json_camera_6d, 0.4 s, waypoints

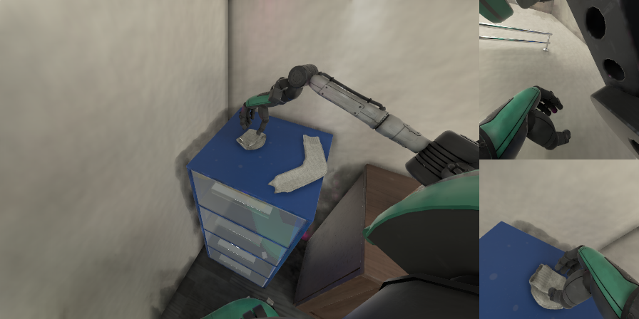R 41 -102 623, -11 73 68, -81 -46 36, 36, tips 15 21 124, 21 72 125, 4 72 125, -13 73 122, -28 74 110. L -264 380 363, -25 -46 85, 4 87 48, 42, tips 15 -18 124, 21 -75 125, 4 -76 125, -12 -76 122, -27 -78 109. Base. Head -25 41. Camera 656, 4 -69 -72
{"right": {"position": [0.041, -0.102, 0.623], "rotation": [-0.577, 0.512, -0.637, -0.810, -0.460, 0.364], "gripper": 0.036, "thumb": [0.015, 0.021, 0.124], "index": [0.021, 0.072, 0.125], "middle": [0.004, 0.072, 0.125], "ring": [-0.013, 0.073, 0.122], "little": [-0.028, 0.074, 0.110]}, "left": {"position": [-0.264, 0.380, 0.363], "rotation": [0.967, -0.157, 0.199, 0.042, 0.874, 0.484], "gripper": 0.042, "thumb": [0.015, -0.018, 0.124], "index": [0.021, -0.075, 0.125], "middle": [0.004, -0.076, 0.125], "ring": [-0.012, -0.076, 0.122], "little": [-0.027, -0.078, 0.109]}, "base": [0.000, 0.000, 0.000], "head": [-0.439, 0.719]}

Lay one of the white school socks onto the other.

{"right": {"position": [0.042, -0.073, 0.653], "rotation": [-0.638, 0.474, -0.606, -0.762, -0.502, 0.409], "gripper": 0.036, "thumb": [0.015, 0.021, 0.124], "index": [0.021, 0.072, 0.125], "middle": [0.004, 0.072, 0.125], "ring": [-0.013, 0.073, 0.122], "little": [-0.028, 0.074, 0.110]}, "left": {"position": [-0.264, 0.380, 0.363], "rotation": [0.967, -0.157, 0.199, 0.042, 0.874, 0.484], "gripper": 0.042, "thumb": [0.015, -0.018, 0.124], "index": [0.021, -0.075, 0.125], "middle": [0.004, -0.076, 0.125], "ring": [-0.012, -0.076, 0.122], "little": [-0.027, -0.078, 0.109]}, "base": [0.000, 0.000, 0.000], "head": [-0.439, 0.719]}
